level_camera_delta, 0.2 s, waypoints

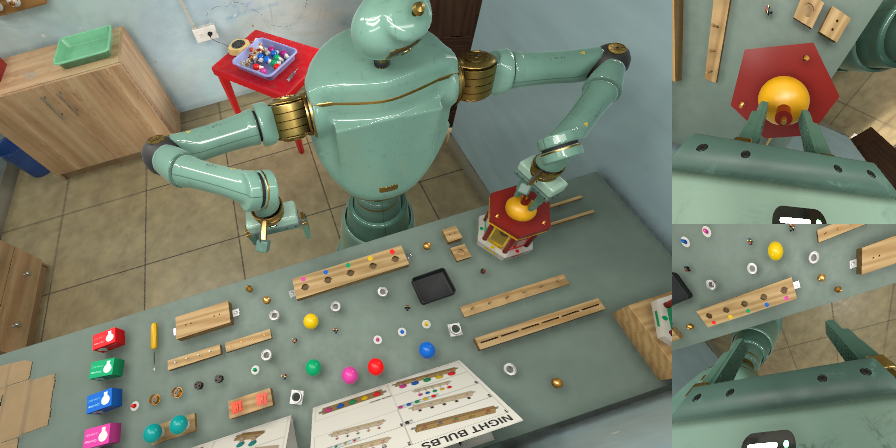R -214 733 396, 0 100 1, -98 0 -19, 110. L 428 833 531, 0 100 0, -46 0 89, 44. Base. Camera 1042, -10 86 50, 99 11 0

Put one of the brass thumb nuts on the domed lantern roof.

R500500500 L498470500500498500500 B500500500
